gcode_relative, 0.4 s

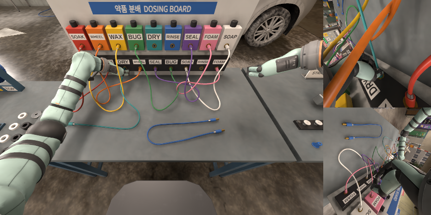R 492 -310 1077, 80 -1 -59, -19 95 -27, 0, tips 15 31 90, 15 47 91, 6 37 62. L 697 211 918, 85 -1 -53, 20 94 29, 4, tips 17 -39 102, 15 -56 93, 4 -55 108. Base. Head 0 45. Camera 150 -2 1328, 59 0 -81, 0 -100 0

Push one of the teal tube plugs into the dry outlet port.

T1 G91 G1 X-0.9 Y-0.1 Z0.5
T2 G91 G1 X3.5 Y1.5 Z0.0 A0.0 B0.0 C0.0 S0.0
T2 M100 (thumb) -3.5 -1.0 -1.3
